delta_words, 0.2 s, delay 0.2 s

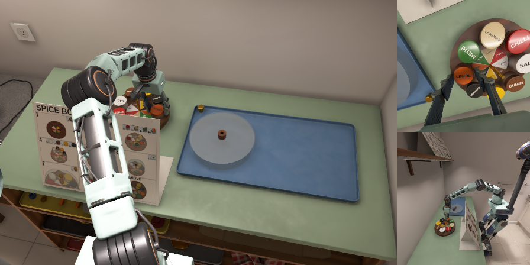R -212 978 888, 3 100 9, -96 0 27, 60. Base. Camera 1043, -4 79 61, 100 6 0

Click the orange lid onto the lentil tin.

R right 2 up 23 away 7 B500500500
